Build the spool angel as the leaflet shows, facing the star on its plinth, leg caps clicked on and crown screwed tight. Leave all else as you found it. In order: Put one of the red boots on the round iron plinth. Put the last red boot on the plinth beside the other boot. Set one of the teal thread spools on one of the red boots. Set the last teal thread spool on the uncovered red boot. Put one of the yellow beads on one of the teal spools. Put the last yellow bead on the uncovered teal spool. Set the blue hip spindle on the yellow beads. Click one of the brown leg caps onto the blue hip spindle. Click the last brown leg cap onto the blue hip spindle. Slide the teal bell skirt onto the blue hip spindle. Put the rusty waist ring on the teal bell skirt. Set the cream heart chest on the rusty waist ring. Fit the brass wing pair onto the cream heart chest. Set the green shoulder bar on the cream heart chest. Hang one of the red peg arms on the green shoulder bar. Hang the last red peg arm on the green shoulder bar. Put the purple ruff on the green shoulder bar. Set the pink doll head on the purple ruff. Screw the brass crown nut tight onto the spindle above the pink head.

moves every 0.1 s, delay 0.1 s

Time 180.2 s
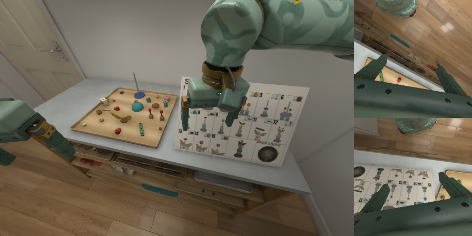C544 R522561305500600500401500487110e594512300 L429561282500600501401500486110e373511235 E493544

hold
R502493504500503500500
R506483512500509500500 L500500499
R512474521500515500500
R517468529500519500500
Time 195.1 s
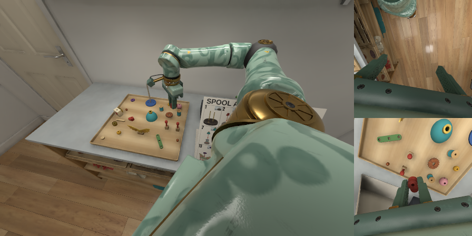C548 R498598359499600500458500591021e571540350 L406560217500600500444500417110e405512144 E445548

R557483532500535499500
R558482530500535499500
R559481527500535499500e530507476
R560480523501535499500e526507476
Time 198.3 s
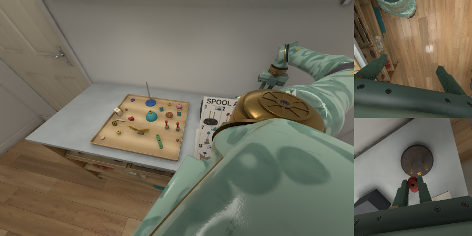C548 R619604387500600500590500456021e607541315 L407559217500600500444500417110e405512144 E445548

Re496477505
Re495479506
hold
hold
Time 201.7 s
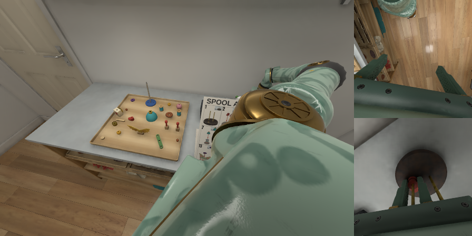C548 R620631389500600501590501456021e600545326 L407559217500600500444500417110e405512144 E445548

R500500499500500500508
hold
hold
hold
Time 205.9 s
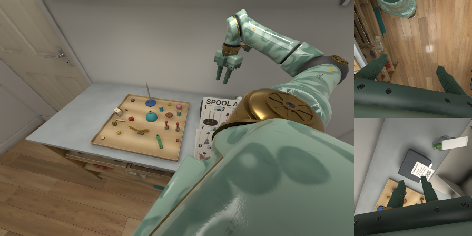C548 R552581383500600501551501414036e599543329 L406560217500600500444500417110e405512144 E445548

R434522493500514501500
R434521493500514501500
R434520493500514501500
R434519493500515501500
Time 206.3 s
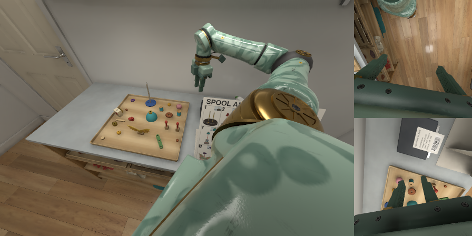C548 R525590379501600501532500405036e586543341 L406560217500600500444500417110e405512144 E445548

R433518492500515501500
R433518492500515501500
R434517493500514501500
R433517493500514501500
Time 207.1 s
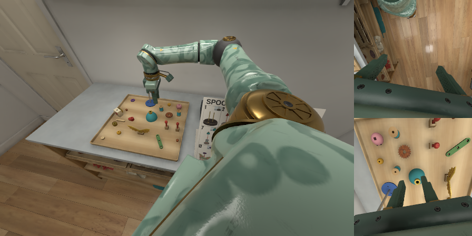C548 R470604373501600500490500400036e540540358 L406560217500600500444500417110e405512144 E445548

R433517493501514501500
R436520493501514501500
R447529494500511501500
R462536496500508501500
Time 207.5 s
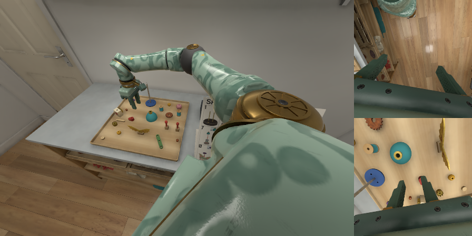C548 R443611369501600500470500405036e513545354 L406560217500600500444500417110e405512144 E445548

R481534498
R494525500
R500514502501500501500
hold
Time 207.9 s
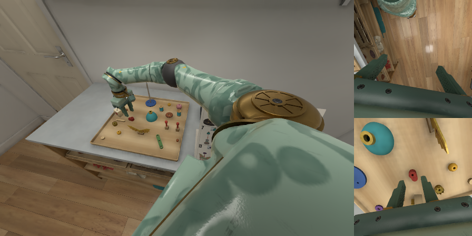C548 R433624368500600499463500407036e500553347 L406560217500600500444500417110e405512144 E445548

hold
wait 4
R501499500
hold
hold
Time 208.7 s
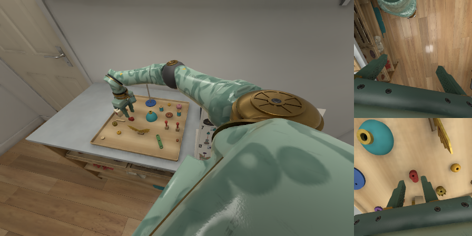C548 R433625368500600500463500407036e500554347 L406560217500600500444500417110e405512144 E445548

hold
R501504500500496500500
R500510500500491500500
R500516499500489500500
R500520500500490500500
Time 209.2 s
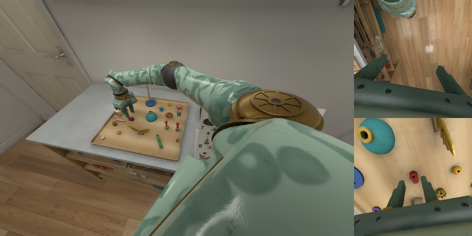C548 R433627368500600500469500405036e500555347 L406560217500600500444500417110e405512144 E445548

R500518500500493500500
R501513500
R500508499
R500506499
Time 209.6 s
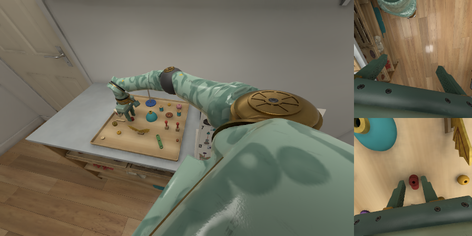C548 R433634368500600500479500402036e498558345 L406560217500600500444500417110e405512144 E445548

R500503500
hold
hold
R500499500500500500479
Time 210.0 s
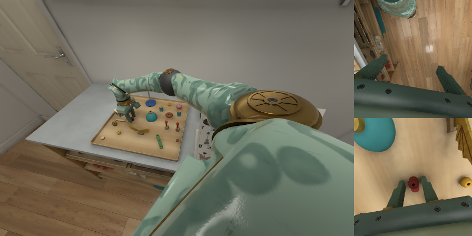C548 R433636368500600500479500402036e498560344 L406560217500600500444500417110e405512144 E445548

hold
hold
hold
R501495499
R501486499500500500493
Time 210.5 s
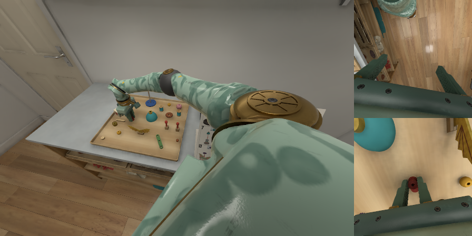C548 R433636368500600500479500402021e498560344 L406560217500600500444500417110e405512144 E445548

R500477500500500500504
R500471500500500500500
R501475500
R501487500
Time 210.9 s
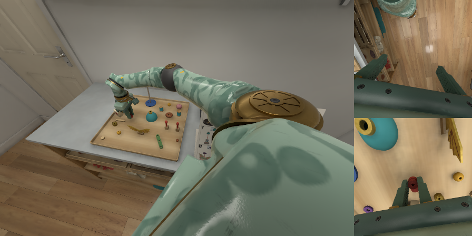C548 R432628368500600500479500402021e500555347 L406560217500600500444500417110e405512144 E445548

hold
hold
hold
hold
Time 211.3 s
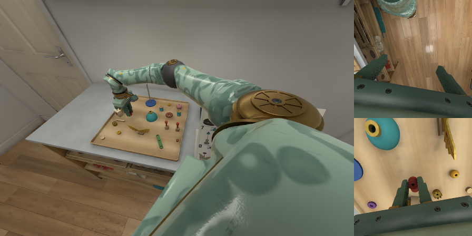C548 R433625368500600500478500402021e500553347 L406560217500600500444500417110e405512144 E445548

hold
R505489500
R513480502500499500500
R530478507500497500500e534482518
R548484511500496500500e549484521
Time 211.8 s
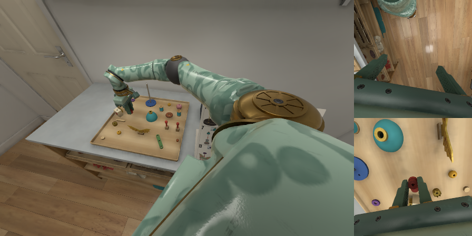C548 R436620369500600500480500402021e504551349 L406560217500600500444500417110e405512144 E445548

R559488513499495500500
R563489514499494500500
R564491514499494499500
R564491514499494499500
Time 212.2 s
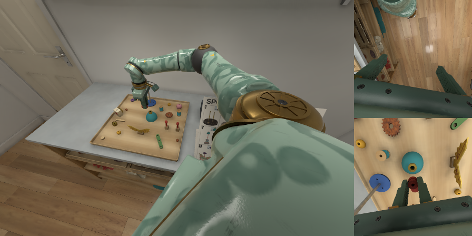C548 R460614375499600501487500401021e526545357 L406560217500600500444500417110e405512144 E445548

R563492514499494499500
R564491514500494500500
R564491514500494499500
R564492514500494499500
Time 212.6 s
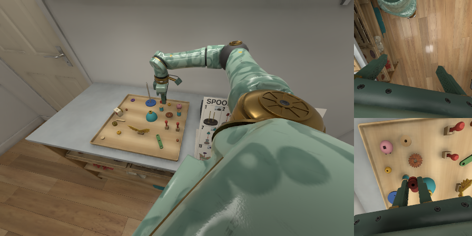C548 R486611381499600500496500400021e550542357 L406560217500600500444500417110e405512144 E445548

R563492514500493499500
R564492514500493500500
R563492514500492500500
R564492514500492499500
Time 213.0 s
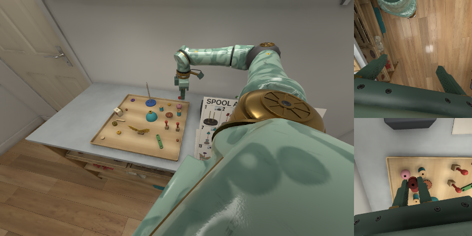C548 R512608387499600500506501400021e571542350 L406560217500600500444500417110e405512144 E445548

R563492513500491499500
R563492513500490499500e531503478
R563492513500489500500e527503479
R563493512500488500500e523503480
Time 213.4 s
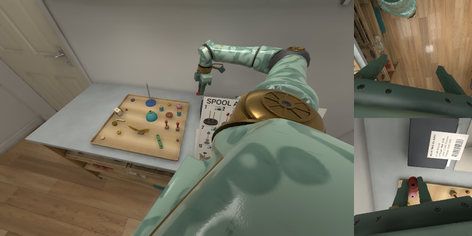C548 R538604393500600500519500402021e586541341 L407559217500600500444500417110e405512144 E445548

R564493510500486499500e521500479
R565494508500485499500
R565494505500484499500
R564495501500483499500
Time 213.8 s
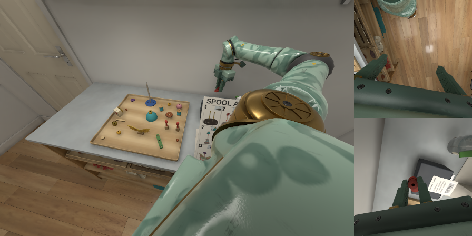C548 R565602397500600500538500408021e595542332 L407560217500600500444500417110e405512144 E445548

R564495496500482500500e515496481
R564495492501481500500e516497478
R563496487501480500500e515496479
R562497482500479499500e514495478
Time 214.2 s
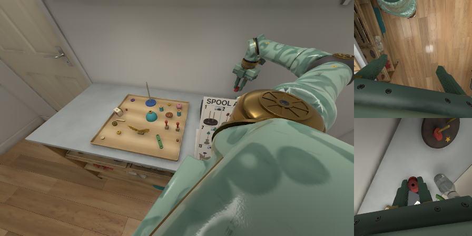C548 R591601396500600501561501421021e602540324 L406560217500600500444500417110e405512144 E445548

R561498480500479499500
R559498479500479500500
R555501479500481500500
R547504482500484500500
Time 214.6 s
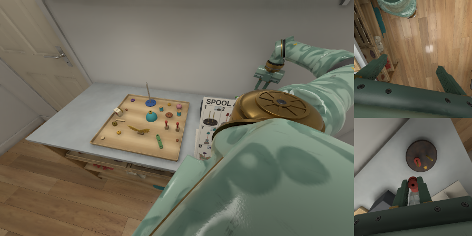C548 R616600388500600501581501442021e607538316 L406560217500600500444500417110e405512144 E445548

R531509489500489499500
R514513495
R504510499500498500500
hold
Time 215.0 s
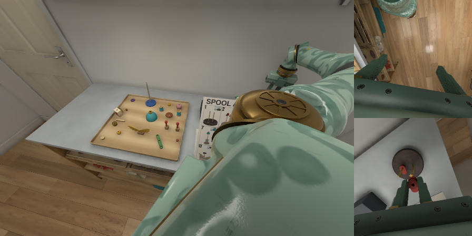C548 R627604384500600501588500453021e608538314 L406560217500600500444500417110e405512144 E445548

hold
hold
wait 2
R499500499
hold
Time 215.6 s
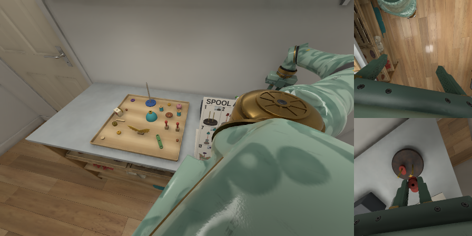C548 R627605384500600501588501453021e608539314 L406560217500600500444500417110e405512144 E445548

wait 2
R500499500
Re498490501
Re497484503
Re495479505
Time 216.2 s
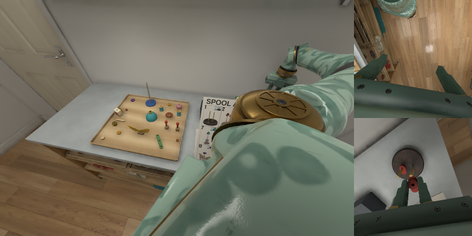C548 R627604383500600501588501453021e608537314 L406560217500600500444500417110e405512144 E445548

Re494479506
Re493480507
R500499500e494484506
Re496490504
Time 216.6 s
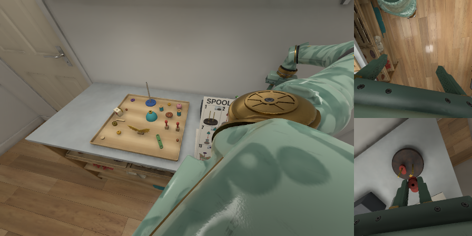C548 R627604383500600501588501453021e606529316 L407559217500600500444500417110e405512144 E445548

hold
hold
hold
R501501500
R501503501
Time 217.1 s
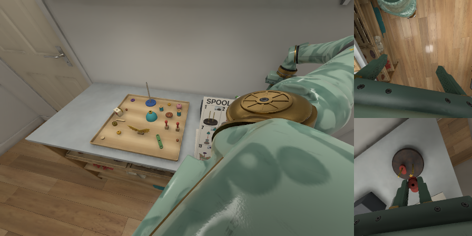C548 R627604383500600501588501453021e605527318 L406560217500600500444500417110e405512144 E445548

R502505502
R502505502
R501505502
R501505502
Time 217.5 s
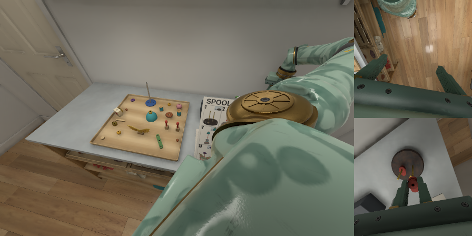C548 R628606384500600501588501453021e604528319 L406560217500600500444500417110e405512144 E445548

R502505502
R502505502
R501505501
R500506500
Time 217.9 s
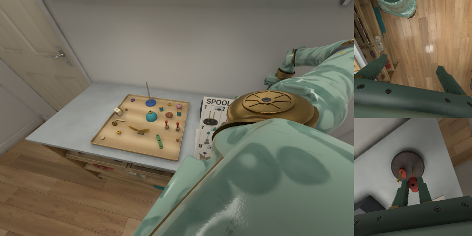C548 R629608385500600501588501453021e604530320 L406560217500600500444500417110e405512144 E445548

R500505500
R500505500
R500505500
R500502499500500500500
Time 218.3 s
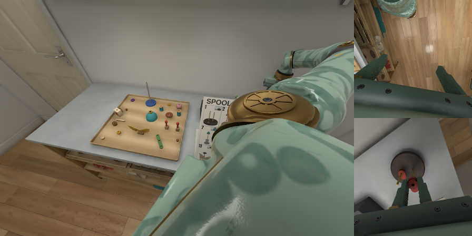C548 R629611385500600501588501453021e604531321 L406560217500600500444500417110e405512144 E445548

hold
hold
R500510499
R500522499
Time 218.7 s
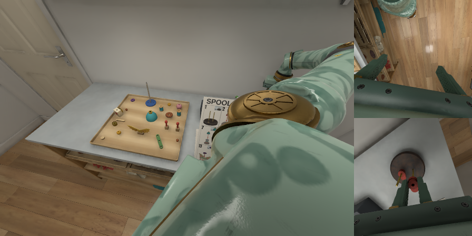C548 R629611385500600501588501453021e604531321 L406560217500600500444500417110e405512144 E445548

R500530500
R500531500
R500530500
R500528499
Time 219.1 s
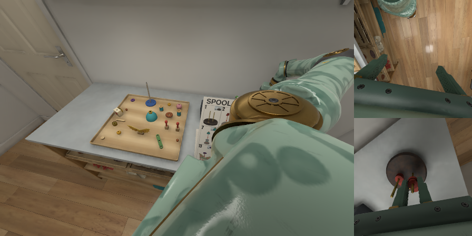C548 R629622385500600501588501453021e603538323 L406560217500600500444500417110e405512144 E445548

R500521500
R500512500
R500505500
R500501499500500500510
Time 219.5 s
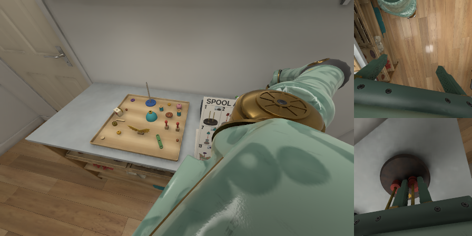C548 R629631385500600501588501453021e601544326 L406560217500600500444500417110e405512144 E445548

R500500499500500500508
hold
R500500500
hold
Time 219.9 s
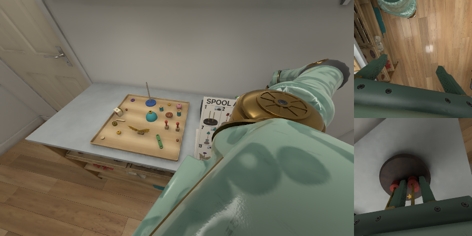C548 R628632385500600501588501453029e601544326 L406560217500600500444500417110e405512144 E445548

hold
R501492500
R501482500
R500469500
R499458500e506474489
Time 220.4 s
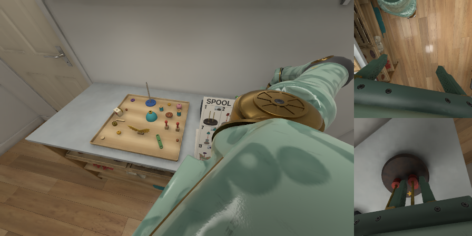C548 R629627385500600501588501453029e601542325 L406560217500600500444500417110e405512144 E445548

R495447501500501500500e506469487
R487443502500502500512e504466487
R473447505500504500500e500466490
R459454508500506500500e497469493
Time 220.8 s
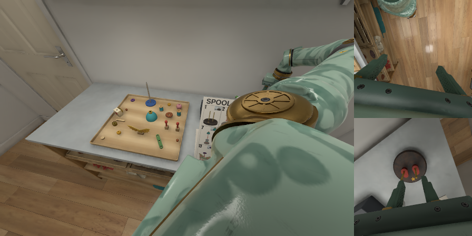C548 R625606386501600501587500451041e604529320 L406560217500600500444500417110e405512144 E445548

R449463510500507500500
R448471510500507501500
R465484506499505501500
R486494502
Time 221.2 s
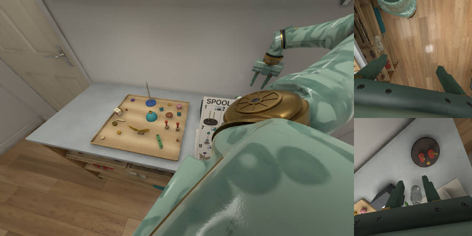C548 R606591390501600502583500444041e602517318 L406560217500600500444500417110e405512144 E445548

hold
hold
hold
hold
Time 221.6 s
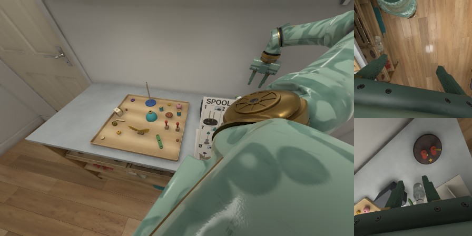C548 R604591390500600501582500443041e601516319 L406560217500600500444500417110e405512144 E445548

Re504507497
Re508516495
Re510523494
Re509525495
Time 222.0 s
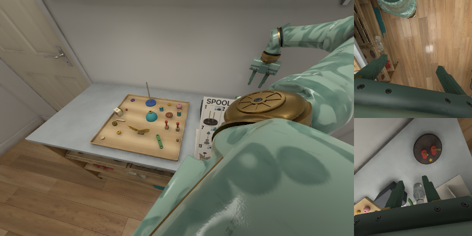C548 R604591390500600501582500443041e602519318 L406560217500600500444500417110e405512144 E445548

R500500500e508526496
Re506525497
Re505527497
R500501500e503527498
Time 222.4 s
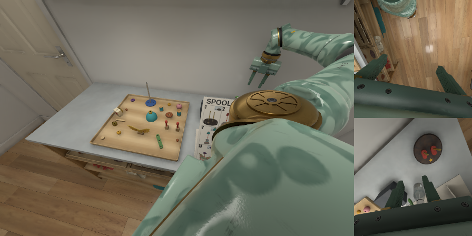C548 R604591390500600501582500443041e606530317 L406560217500600500444500417110e405512144 E445548

R500501500e501525501
R500501500500500500500e500524501
Re499523502
Re499516501
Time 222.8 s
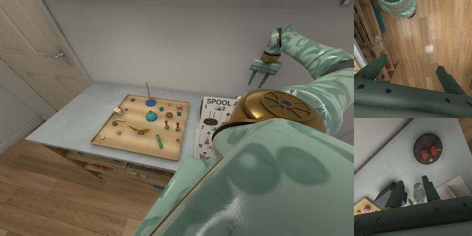C548 R604591390500600501582501443041e607541316 L407560217500600500444500417110e405512144 E445548

hold
hold
hold
hold
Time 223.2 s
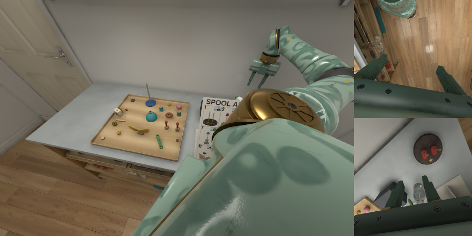C548 R604592390500600501582500443041e606545317 L406560217500600500444500417110e405513144 E445548

R486494502500502500500
R471488505500504500500
R454484507500506500500e492498514
R444484507500508500500e489501518
